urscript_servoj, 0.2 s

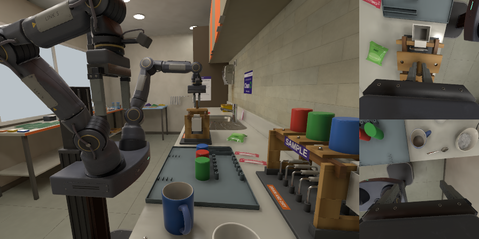R joints -18 -19 -21 96 -27 100 -8, 260 -384 304, 0 0 -100, 0 -100 0, 110. L joints 15 11 18 86 -24 85 -84, 434 300 240, -1 0 -100, -100 0 1, 13. Torso joints 534. Base. Camera 469 -768 341, -14 97 -18, 99 13 -3
servoj([-0.3123, -0.3335, -0.3713, 1.6721, -0.4770, 1.7461, -0.1344]) # right
rq_move(0) # right
servoj([0.2585, 0.1997, 0.3208, 1.4939, -0.4131, 1.4917, -1.4731]) # left
rq_move(225) # left
set_torso([0.534])
set_base([0.000, 0.000, 0.0000])

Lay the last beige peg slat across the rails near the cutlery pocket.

servoj([0.2614, 0.2014, 0.3187, 1.5057, -0.4139, 1.4776, -1.4725]) # left
rq_move(255) # left
set_base([0.000, 0.000, 0.0001])
